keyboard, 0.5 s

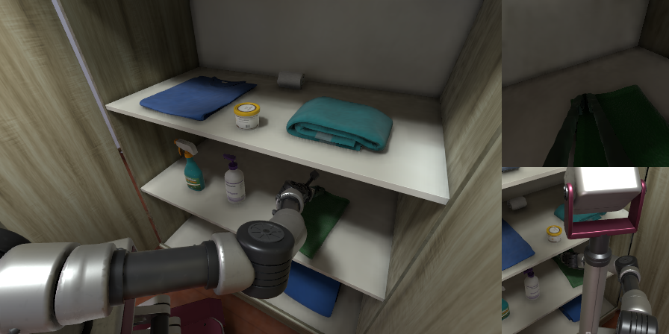R 245 667 709, 55 53 65, 77 -1 -64, 4. Camera 693, -2 61 79, 100 4 0

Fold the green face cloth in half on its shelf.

> a7 r7 w4 x4
